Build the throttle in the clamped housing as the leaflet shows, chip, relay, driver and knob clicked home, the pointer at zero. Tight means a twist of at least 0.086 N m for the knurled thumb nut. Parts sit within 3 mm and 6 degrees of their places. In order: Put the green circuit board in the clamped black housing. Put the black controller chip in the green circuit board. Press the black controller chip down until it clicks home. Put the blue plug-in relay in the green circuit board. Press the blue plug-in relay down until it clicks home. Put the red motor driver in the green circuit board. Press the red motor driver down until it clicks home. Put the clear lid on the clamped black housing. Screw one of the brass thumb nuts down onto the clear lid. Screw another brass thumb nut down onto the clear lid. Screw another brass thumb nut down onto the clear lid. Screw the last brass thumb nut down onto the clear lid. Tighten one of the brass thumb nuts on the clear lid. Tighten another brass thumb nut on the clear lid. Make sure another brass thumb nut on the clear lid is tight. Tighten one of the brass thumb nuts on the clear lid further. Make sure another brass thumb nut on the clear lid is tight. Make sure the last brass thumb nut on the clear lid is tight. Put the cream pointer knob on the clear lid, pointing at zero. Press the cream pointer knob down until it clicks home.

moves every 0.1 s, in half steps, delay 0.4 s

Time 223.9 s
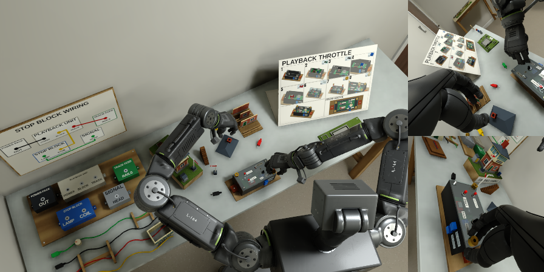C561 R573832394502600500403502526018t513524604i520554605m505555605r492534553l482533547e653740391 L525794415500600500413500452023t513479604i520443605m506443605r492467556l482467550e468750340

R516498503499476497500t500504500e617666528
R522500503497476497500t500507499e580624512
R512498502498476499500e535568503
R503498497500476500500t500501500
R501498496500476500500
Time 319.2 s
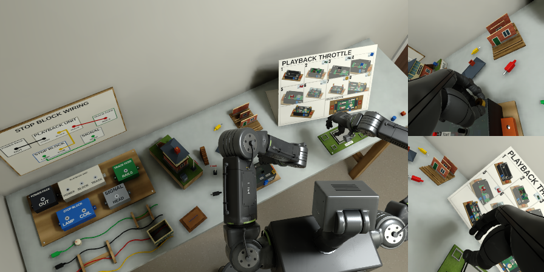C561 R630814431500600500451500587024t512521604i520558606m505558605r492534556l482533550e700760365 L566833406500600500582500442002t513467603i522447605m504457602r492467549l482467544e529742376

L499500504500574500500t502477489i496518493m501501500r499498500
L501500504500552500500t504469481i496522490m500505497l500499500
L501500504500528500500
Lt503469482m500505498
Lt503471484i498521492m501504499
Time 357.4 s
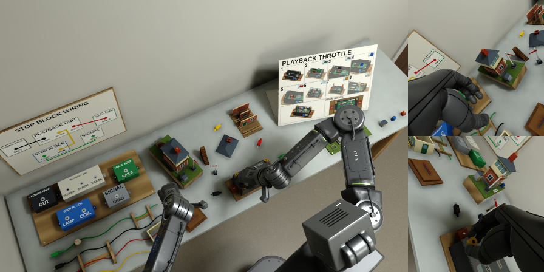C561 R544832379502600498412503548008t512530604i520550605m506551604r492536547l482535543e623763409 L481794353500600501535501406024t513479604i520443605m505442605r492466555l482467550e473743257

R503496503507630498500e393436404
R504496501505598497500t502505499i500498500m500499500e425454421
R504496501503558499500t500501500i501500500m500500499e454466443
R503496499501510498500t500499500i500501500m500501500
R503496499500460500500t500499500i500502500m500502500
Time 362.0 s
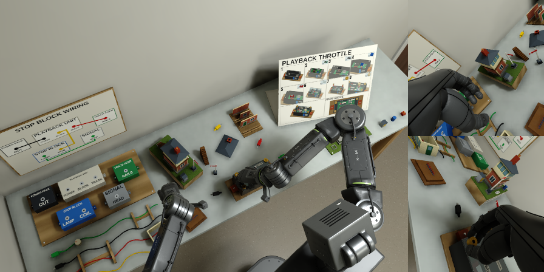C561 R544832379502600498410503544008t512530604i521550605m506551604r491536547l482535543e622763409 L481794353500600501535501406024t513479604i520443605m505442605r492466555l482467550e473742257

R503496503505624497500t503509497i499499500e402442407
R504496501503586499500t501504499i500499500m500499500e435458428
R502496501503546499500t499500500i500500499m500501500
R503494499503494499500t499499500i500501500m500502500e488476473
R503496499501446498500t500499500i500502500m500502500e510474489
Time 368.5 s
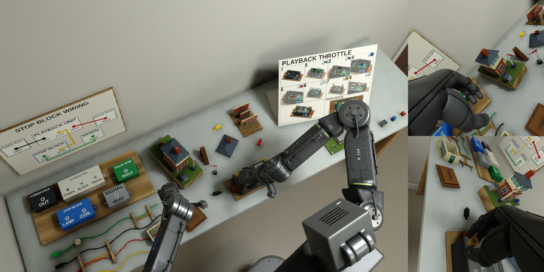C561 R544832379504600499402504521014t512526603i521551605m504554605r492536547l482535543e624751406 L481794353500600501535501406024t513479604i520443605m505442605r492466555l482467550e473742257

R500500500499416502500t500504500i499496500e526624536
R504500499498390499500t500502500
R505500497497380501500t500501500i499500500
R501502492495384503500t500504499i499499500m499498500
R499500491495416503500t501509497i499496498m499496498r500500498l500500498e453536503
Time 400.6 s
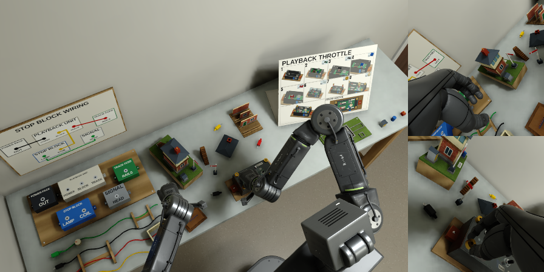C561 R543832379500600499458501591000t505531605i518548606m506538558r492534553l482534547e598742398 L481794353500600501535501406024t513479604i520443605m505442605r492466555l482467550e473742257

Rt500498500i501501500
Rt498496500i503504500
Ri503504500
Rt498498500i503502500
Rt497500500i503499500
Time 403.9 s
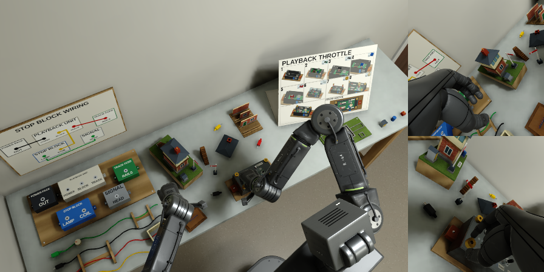C561 R544832379500600499458501591009t509525604i515555605m506538558r492534553l482534547e598742398 L481794353500600501535501406024t513479604i520443605m505442605r492466555l482467550e473742257

hold
hold
Rt501504500i501495500
hold
Rt500504500i500495500
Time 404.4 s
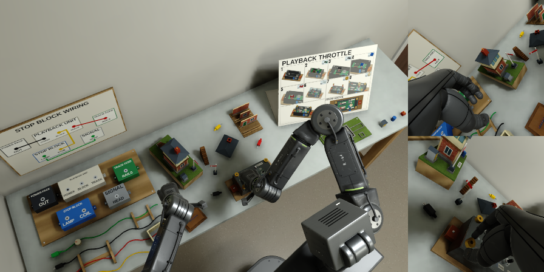C561 R544832379500600500458500591009t512524604i513555605m506537562r492534555l482533550e598742398 L481794353500600501535501406024t513479604i520443605m505442605r492466555l482467550e473742257

Rt500501501i499500500
Rt500505499i501493498
Rt501512496i502487495m500500497r500500498l500500498
Rt502517493i503482492
Ri503483493r500500497l500500498
Rt502517494i503482493m500500497l500500498
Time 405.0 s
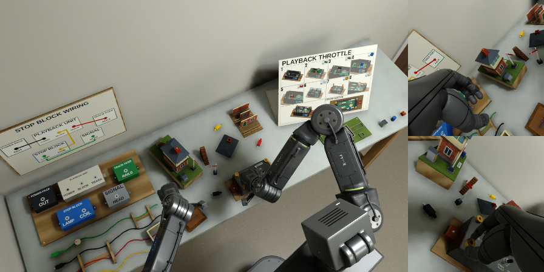C561 R544832379500600500458500591005t513527605i513552606m506537562r492534555l483533550e598742398 L481794353500600501535501406024t513479604i520443605m505442605r492466555l482467550e473742257

Rr500500498
Rm500500497r500500498l500500498
hold
Rm500500498r500500498l500501498
hold
Rm500500498r500500498l500501498
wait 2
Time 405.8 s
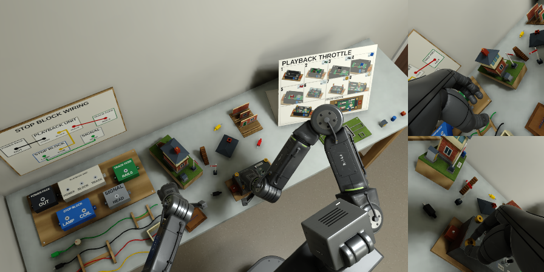C561 R544832380500600500458500591003t513528604i513550605m506537555r492534550l482534545e598742398 L481794353500600501535501406024t513479604i520443605m505442605r492466555l482467550e473742257

Rm500501499r500501499l500501499
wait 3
Rr499501499
hold
hold
Rt501511496i502489496m500500501r500499501l500500501
Rt500497500i500503500m500500502r501499502
Rt499495500i501505500l500499502
Rt495497500i504503500m500500502r500500502
Rt492500500i508499500m500500502r500500502
Rt490504500i509496500l501500501
Rt493506500i506494500
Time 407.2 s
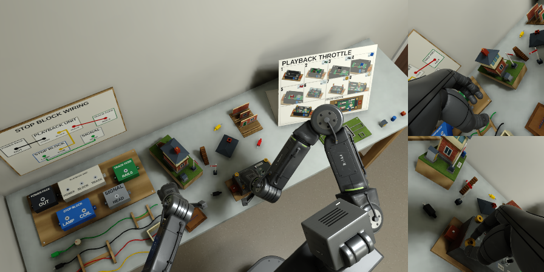C561 R544832379500600500458500591005t513527604i513551605m506538554r492535548l481535543e598742398 L481794353500600501535501406024t513479604i520443605m505442605r492466555l482467550e473742257

Rt501509500i501492499m500500501r500500501
Rt509514498i495486496l500500501
Rt513516496i493483493m500500501r500500501
Rt515510497i494487494
Rt514510497m500500501
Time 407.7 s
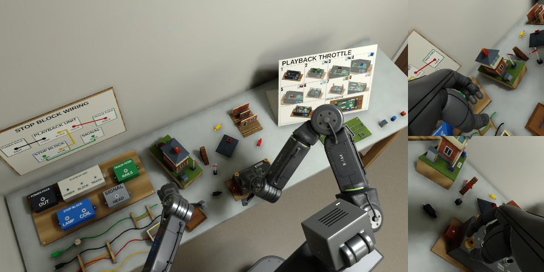C561 R544832379500600500458500591002t502529604i524549605m506538557r492534550l482535545e598742398 L481794353500600501535501406024t513479604i520443605m505442605r492466555l482467550e473742257

Rt514512496i496487494
Rr500500501
Rt514514495l500500501
Rt514515494i497485493
Ri497484492
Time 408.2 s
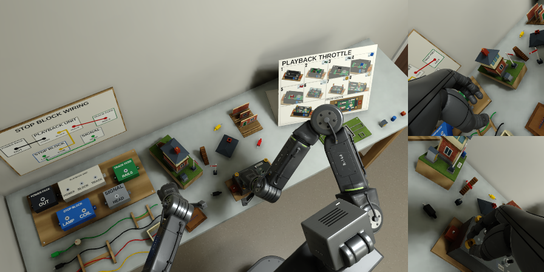C561 R544832379500600500458500591000t506531604i520548605m506538558r492534551l482535546e598742398 L481794353500600501535501406024t513479604i520443605m505442605r492466555l482467550e473742257

Rt513516493
Ri496484492
Rt504496501i492505501
Rt503493501i495506500
Rt503494501i501504500
Rt500497500i503502500
Rt495500500i505499500
Rt493503500i507497500
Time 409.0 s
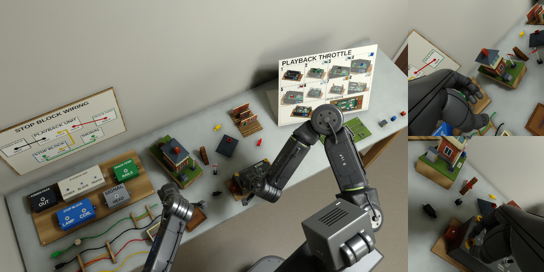C561 R544832380500600500458500591001t506530603i515550605m506538558r492534552l482535547e598742398 L481794353500600501535501406024t513479604i520443605m505442605r492466555l482467550e473742257

Rt493504500i506496500
Rt499507500i502494499
Rt507511499i496489497
Rt513516496i493484494
Rt515511497
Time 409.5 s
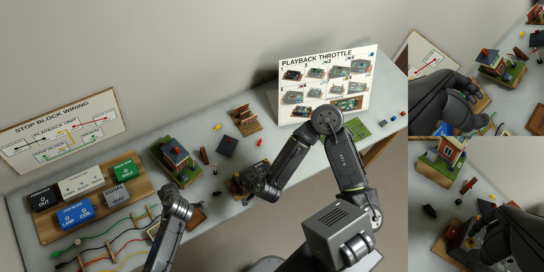C561 R544832379500600500458500591007t504526604i521552606m506538558r492534552l482535547e598742398 L481794353500600501535501406024t513479604i520443605m505442605r492466555l482467550e473742257

Ri495487495
Rt514511497
Rt513513496
R504500499t513514495i498486494
Rt514515494i499485493
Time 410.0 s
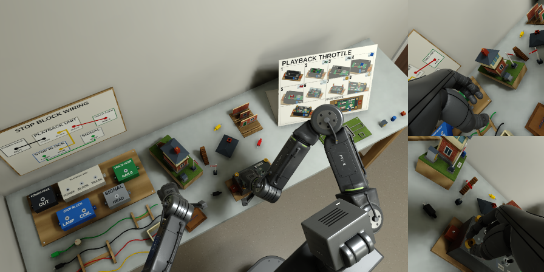C561 R544832379500600500458500591000t505532604i521547605m506538558r492534552l482535547e598742398 L481794353500600501535501406024t513479604i520443605m505442605r492466555l482467550e473742257

hold
Rt513516493i498484492
Ri497483492
Rt509517494
Rt506510496i501488495
Rt503498500i503500499
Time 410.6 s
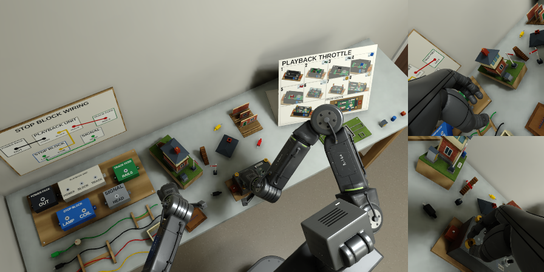C561 R544832380500600500458500591000t506531604i520548605m506538558r492534552l482535547e598742398 L481794353500600501535501406024t513479604i520443605m505442605r492466555l482467550e473742257

Rt501492501i503505500
Rt502493501
Rt503495500i500503500
Rt503498500i498501500
Rt503499500i497501500
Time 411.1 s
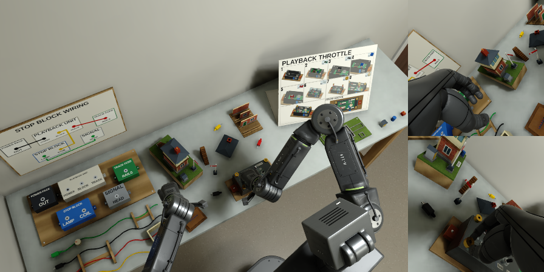C561 R544832380500600500458500591001t507531603i515550605m506538558r492534552l482535547e598742398 L481794353500600500535500406024t513479604i520443605m505442605r492466555l482467550e473742257

Rt499500500i501500500
Rt501500500i499500500m500499503r500500501l500499501
Ri498500500m499499503r500499503l500500501
Rt502498500i498502500m499499503l500500501
R503490499t501497500i499503500l501499502
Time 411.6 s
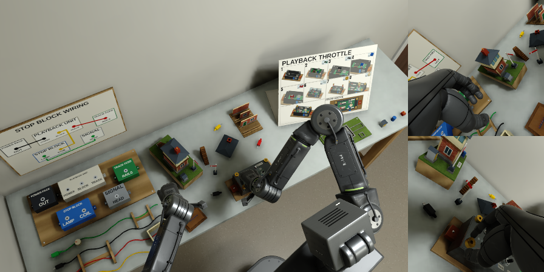C561 R544832379500600500458500591010t511524604i515555605m506538558r492534552l482535547e598742398 L481794353500600501535501406024t513479604i520443605m505442605r492466555l482467550e473742257

R503478499
R503466499
R503462499
R510468508
R520480521
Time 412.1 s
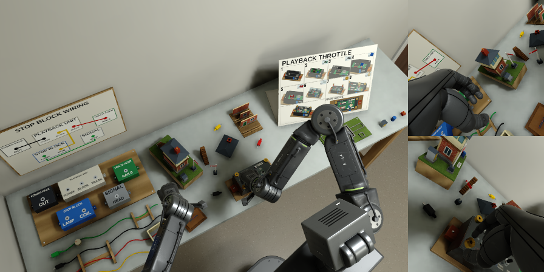C561 R544831379500600500458500591012t513522604i513557605m505537562r492533555l482533549e598741398 L481794353500600501535501406024t513479604i520443605m505442605r492466555l482467550e473742257

R527492532
R534498538e549498512
R536500539
R535498541
R536498539
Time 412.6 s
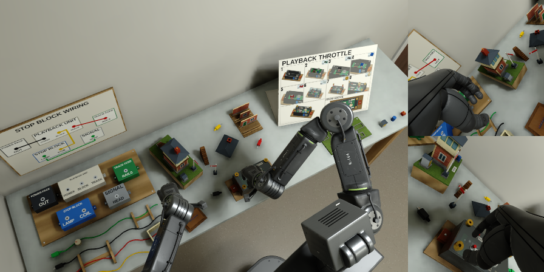C561 R545825381500600500458500591014t513521604i513558605m505537562r492533555l483533550e604738398 L481794353500600501535501406024t513479604i520443605m505442605r492466555l482467550e473742257

R536500539
R535500541
R535498541500502500500
R535498541e564526510
R536498539e566528509
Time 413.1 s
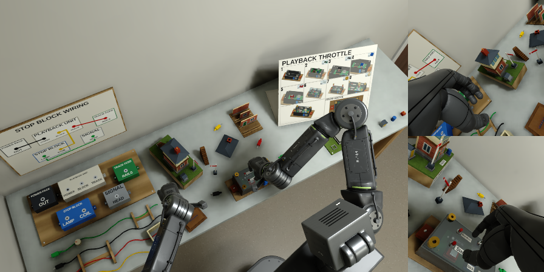C561 R552825389500600500458500591014t513521604i513558605m505537562r492533555l483533550e615738400 L481794353500600501535501406024t513479604i520443605m505442605r492466555l482467550e473742257

R536500539e566536509
R536500539e567540507
R533500540e569548508
R533500540e568550503
R527510532e549546504
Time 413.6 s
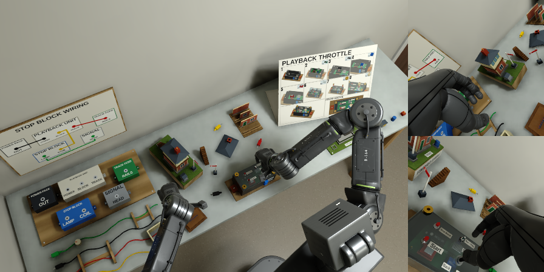C561 R559825398500600500459500591014t513521604i513558605m505537562r492533555l483533550e629742402 L481794353500600501535501406024t513479604i520443605m505442605r492466555l482467550e473742257

R519526519e525542506
R509536505e505538510
R502536501e499536510
R501524498
hold
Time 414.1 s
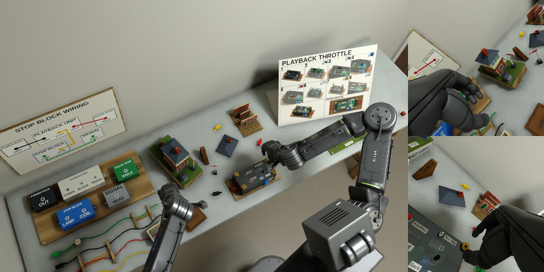C561 R566826407500600500459500591014t513521604i513558605m505537562r492533555l483533550e643751403 L481794353500600501535501406024t513479604i520443605m505442605r492466555l482467550e473742257

hold
hold
R501500498
hold
hold
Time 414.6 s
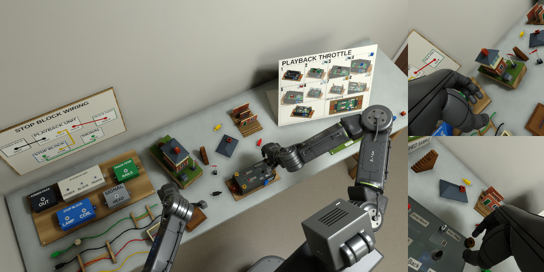C561 R566832407500600500459500591014t513521604i513558605m505537562r492533555l483533550e644757405 L481794353500600500535500406024t513479604i520443605m505442605r492466555l482467550e473743257

R501500498502500501500
R500500500
hold
hold
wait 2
Rt500504500i500496500
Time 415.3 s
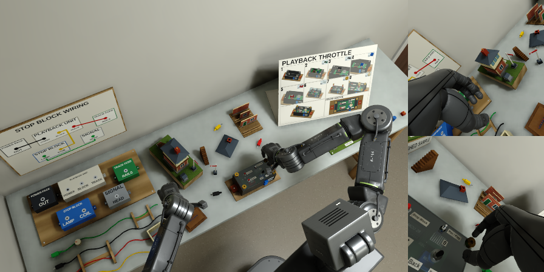C561 R566832407500600500459500591014t513521604i513558605m505537562r492533555l483533550e644758405 L481794353500600501535501406024t513479604i520443605m505442605r492466555l482467550e473743257

hold
Ri500496500
Rt500503500i500496500
Ri500496500
Rt500503500i500495500
Rt500499500i500499500
Rt501504499i501494498m500500499
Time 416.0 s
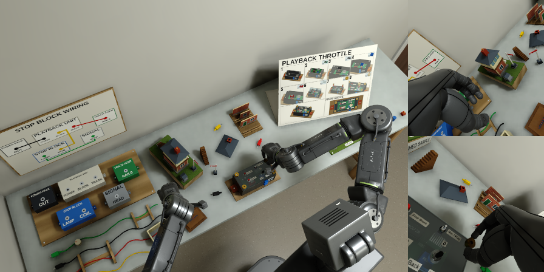C561 R566832408500600501459499591008t513525604i513554605m505537562r492533555l483533550e643758405 L481794353500600501535501406024t513479604i520443605m505442605r492466555l482467550e473743257

Rt501510497i502490496m500500497r499500498l500500498
Rt501512496i502488495
Rm500500497r500500497l500500498
Rt502513496i502488496m500500497l500500498
Rt502511497i502489497r500500498
Rt501509498i501491497m500500497r500500498l501500498
Rt501510497i501489496r500500498
Rt501512496i502487495m500500498r500500498l500501498
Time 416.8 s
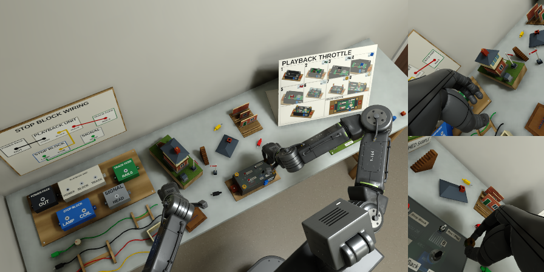C561 R566832408500600501459499591004t513527603i513550605m505537559r492533553l482533548e643758405 L481794353500600500535500406024t513479604i520443605m505442605r492466555l482467550e473743257

Rt501507498i501492497m500500498r500500498l500500498
Rm500500498r500501498l500501498
Rt502509498i502491497m500501498
Rt501506498i501493498
Rr499501499l500501500
Rt501508498i501491497
Rt501506499i501493498r500501500
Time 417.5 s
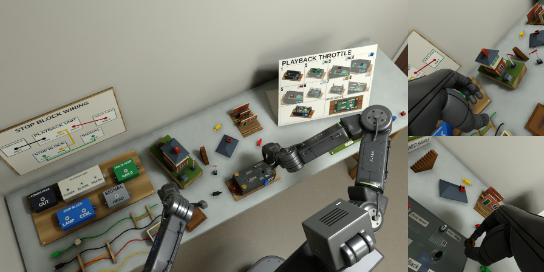C561 R566832408500600501459499591004t512527604i513550605m505537553r492534548l482534543e643758405 L481794353500600500535500406024t513479604i520443605m505442605r492466555l482467550e473743257

Rr500501500
hold
Rt502507498m500500501
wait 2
Rt502515495i503485495
Rt500500499i500500499m500500501r500500501l500500501
Rt499495500i500505500m500500502r500499502l500499502
Rt497495500i503504500m500500502r500499502
Rt492499500i507501500m500500502r500500502
Rt490503500i510497500m500500502r500500502l501500501
Rt491505500i509495500
